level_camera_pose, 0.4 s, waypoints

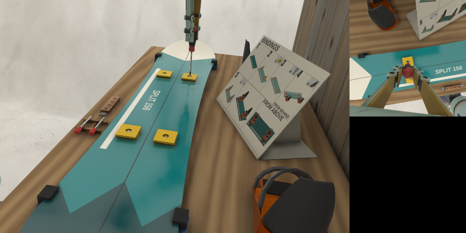R 90 293 1307, 4 100 -2, -47 0 -88, 32. Base. Camera 483, 3 46 89, 100 -7 0
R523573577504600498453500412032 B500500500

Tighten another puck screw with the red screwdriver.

R522573576504600501515500401024
